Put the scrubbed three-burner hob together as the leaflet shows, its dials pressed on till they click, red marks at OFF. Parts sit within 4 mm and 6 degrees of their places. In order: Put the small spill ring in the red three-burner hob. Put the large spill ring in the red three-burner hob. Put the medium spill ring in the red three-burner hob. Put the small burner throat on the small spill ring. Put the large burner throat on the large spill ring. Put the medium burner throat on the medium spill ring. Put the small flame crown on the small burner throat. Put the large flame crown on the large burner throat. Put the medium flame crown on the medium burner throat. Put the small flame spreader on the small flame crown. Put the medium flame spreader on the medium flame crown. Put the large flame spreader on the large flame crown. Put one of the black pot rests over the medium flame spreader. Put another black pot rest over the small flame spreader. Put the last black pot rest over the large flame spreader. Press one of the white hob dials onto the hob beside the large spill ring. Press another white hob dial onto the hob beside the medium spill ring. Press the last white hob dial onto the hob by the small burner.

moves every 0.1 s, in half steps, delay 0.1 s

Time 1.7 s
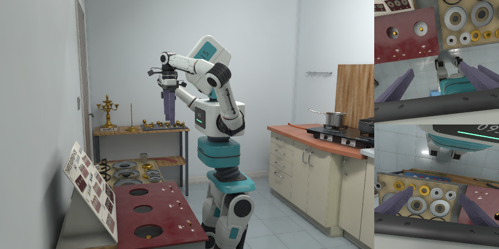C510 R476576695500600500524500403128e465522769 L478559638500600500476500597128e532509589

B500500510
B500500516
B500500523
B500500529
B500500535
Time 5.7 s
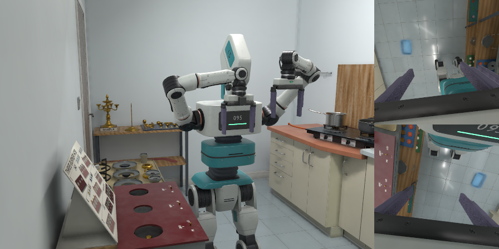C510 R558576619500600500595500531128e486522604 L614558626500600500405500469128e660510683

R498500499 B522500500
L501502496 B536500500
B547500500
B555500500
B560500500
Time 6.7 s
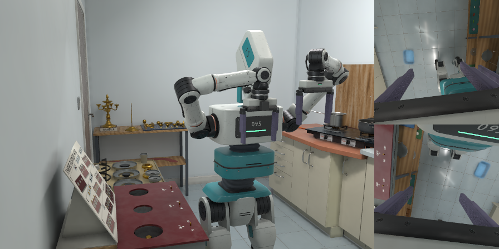C510 R573576573500600500595500531128e499522560 L629559579500600500405500469128e674510639

B518500500
B506500498
B500500492
B499500482
B499500471
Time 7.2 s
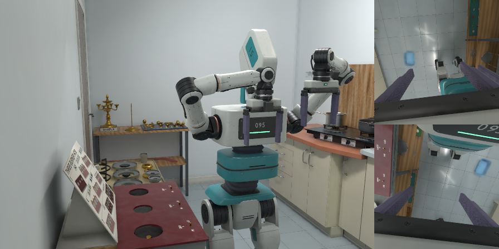C510 R572576567500600500596500528128e500522553 L629558572500600500404500471128e676510628

L498502496 B500500461
B501500452
B501500444
R498500499 B500500437
B500500431
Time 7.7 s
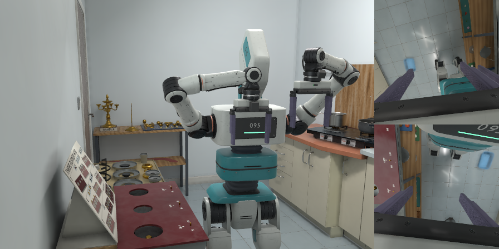C510 R560576567500600500599500512128e488522564 L617559563500600500401500488128e673509612

B500500427
L498500499 B500500423
B500500422
B500500422
B500500423
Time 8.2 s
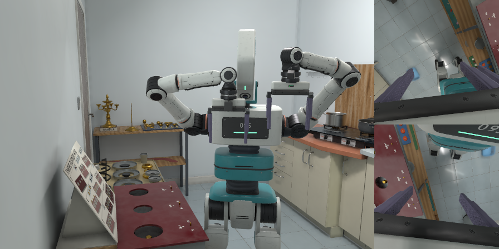C510 R538576573500600500599500483128e469522590 L591559552500600500401500516128e660509584

B500500426
B500500430
B500500436
B500500443
B500500451
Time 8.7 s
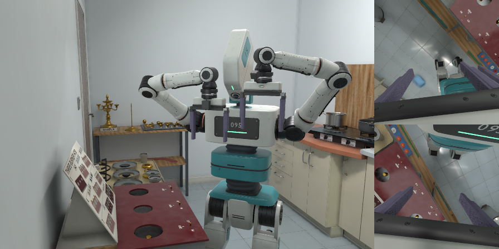C510 R520576585500600500590500456128e457522624 L565559550500600500410500544128e637509559

L503500500 B500500460
B500500469
B500500479
B500500490
R503500500
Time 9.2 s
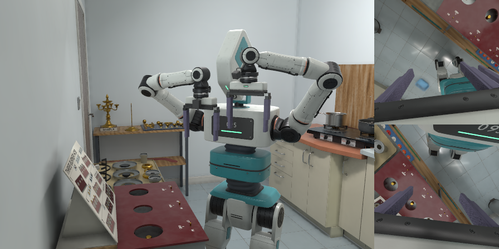C510 R514576590500600500585500447128e456522636 L555559551500600500415500553128e628510552

L503500500
hold
hold
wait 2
R498500499500502500500
R491498498500504497500
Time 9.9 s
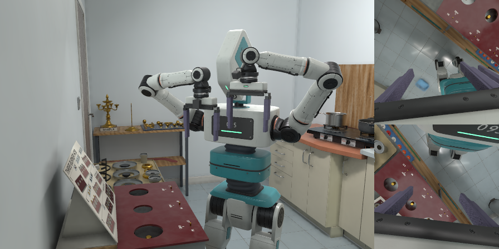C510 R514576590500600500585500447128e456522635 L556559551500600500415500553128e629510552

R484498498499508494500
R475498496499514492500
R469498494499518492500
R461498495499522489500e468530526
R452498496498526486500e463538532
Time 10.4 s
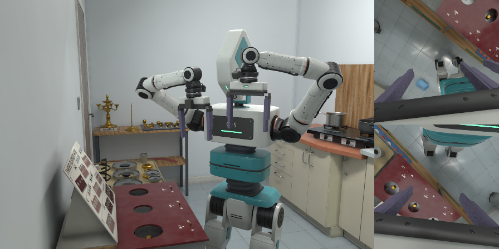C510 R508575589507600499577494437128e452525640 L556559551500600500415500553128e629510552

R441502498498532486500e463540542
R434506500499536484500e464542548
R428508505501538483500e465546556
R421512510503542482500e467550563
R414520517503546482500e471556568
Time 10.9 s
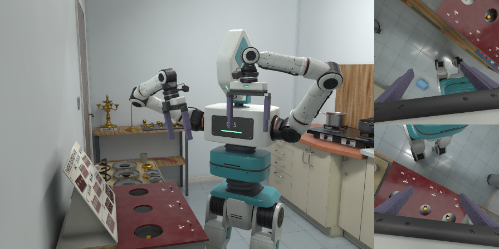C510 R491577589521598493551483415128e441537652 L556559551500600500415500553128e629510552

R411526525505548481500e476558577
R408532535506552482500e484556583
R405538546509554482500e492558587
R406544557509556482500e501558591
R408548568512556481500
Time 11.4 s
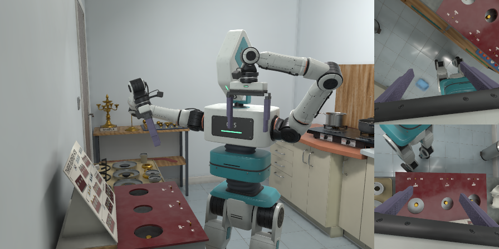C510 R463587600535592484495485401128e436556679 L556559551500600500415500553128e629510552

R412550579513558483500
R415554588515560484500
R410556598515564487500
R395554608516570492500
R378552626517576498500
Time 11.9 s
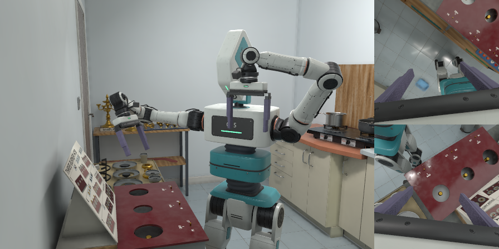C510 R440600623537589475444500417128e442566701 L556559551500600500415500553128e629510552

R371552648518580503500
R380548673521580506500e566506578
R400542690525580507500e571502569
R425536700526576505500
R453530703526570505500
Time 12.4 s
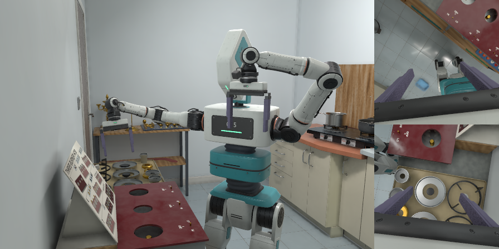C510 R408614674512596473401509486128e463571726 L556559551500600500415500553128e629509552

R475524700525566504500
R497514689525560504500e564494539
R513506671523552503500e557494531
R523502651522546501500e552492524
R528500627518538499500e542490517
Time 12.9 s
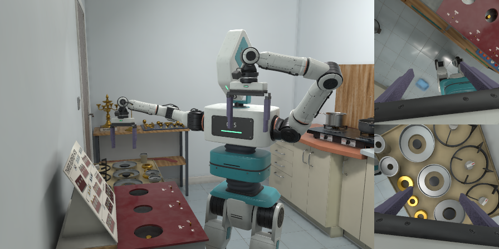C510 R408618720501599489407505538128e478570735 L556559551500600500415500553128e629510552

R528498602516530499500e530490513
R523496578513524500500e526492509
R519496555507516500500e522494507
R511498529504508501500e512498504
hold
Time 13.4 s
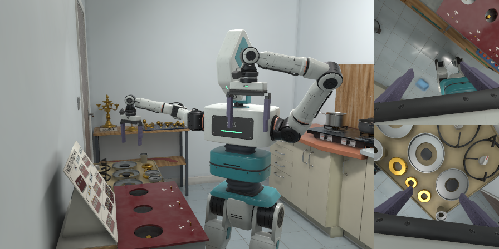C510 R414617743500600499419500559128e487567738 L556559551500600500415500553128e628510552

hold
hold
R500500500
R500504500500500500460 L504500501
R500522500500500500460e506496502 L519500505
R500542500500500500460e510494503 L537500511498500499500
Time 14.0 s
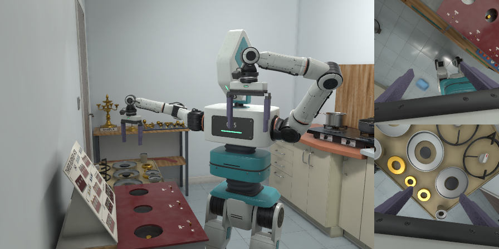C510 R414617743500600500419500559128e487568738 L556559551500600500415500553128e629510552

R502564501 L559500518
R500580500 L570500521
R498586499500500500460 L561500519
R501582498500500500460 L543500513e538510509
R498568499500500500460 L521500506
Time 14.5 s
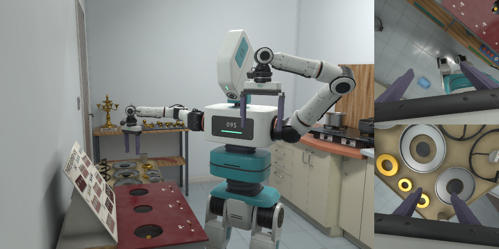C510 R414638743500600500419500559061e489572739 L572559555500600499415500553128e644514554

R500548500500500500471e501524498
R500524500
hold
hold
R500502500
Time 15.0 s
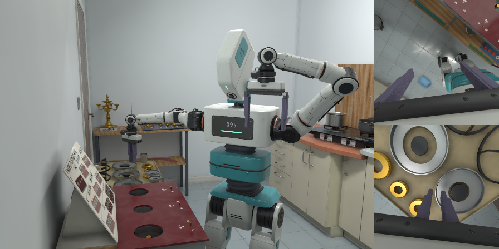C510 R414647743501600500419500559022e489575739 L573559556500600500415501553128e644514554

R501520498
R502538497
R501540498
R500532500
R498516499
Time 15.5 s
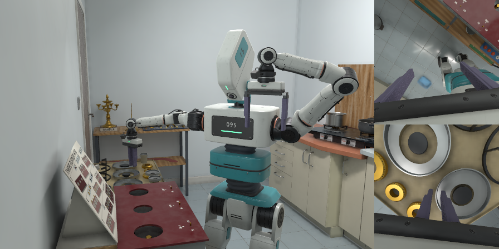C510 R415655742501600500419500559022e489578738 L573559556500600500415501553128e644514554

hold
R500500500
R500500500499500502478
hold
R500500500500500500500
hold
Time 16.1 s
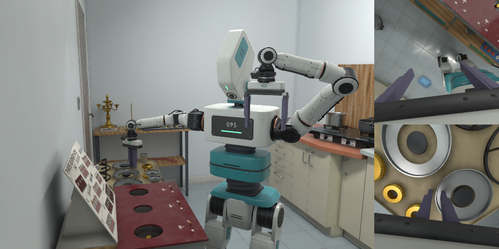C510 R415655742500600500419500559022e489578738 L573559556500600500415501553128e644514554

hold
hold
R502496501
R502482501
R500466500e502494501
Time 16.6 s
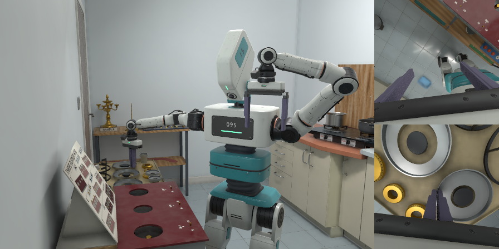C510 R415655742500600500419500559004e489578738 L573559556500600500415501553128e644514554

R498458499
R500458500
R500474500
R500492500
hold
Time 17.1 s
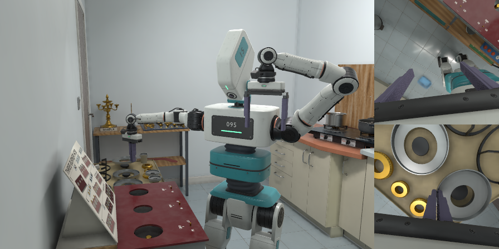C510 R415646742500600500419500559004e490575739 L573559556500600500415501553128e644514554

R500500500
R501498496
R508490476502492501500
R516482452502484501500
R526480427500476500500e521496506
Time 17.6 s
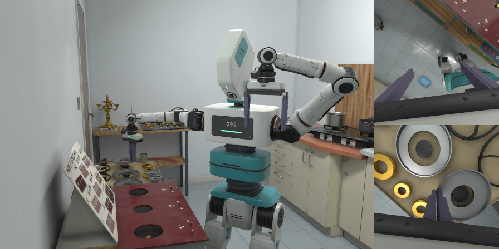C510 R416644737500600501416499554004e492574740 L573559556500600500415501553128e644514554

R532480406498472499500e519500505
R533480397498470499500e515496504
R535482396498468499500e506494502
R535484398498468499500e496496499
R535482398498468499500e485498496
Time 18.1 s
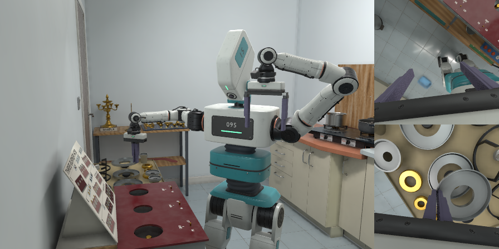C510 R425639713499600501405499531004e495573740 L573559556501600500415501553128e644514554

R536482397498468499500e481502495
R536484397498468499500
R535486396498468499500
R535488396498466499500e449498484
R536490397498466499500e441504478
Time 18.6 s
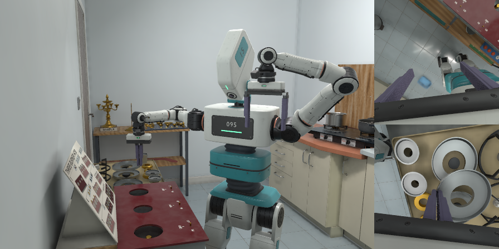C510 R434635685500600501400500501004e488572739 L573559556500600500415501553128e644514554

R535492398498468499500e433500472
R535494396498468499500e424494464
R535496396497468500500e421498455
R535498396499468502500
R533498397500468500500
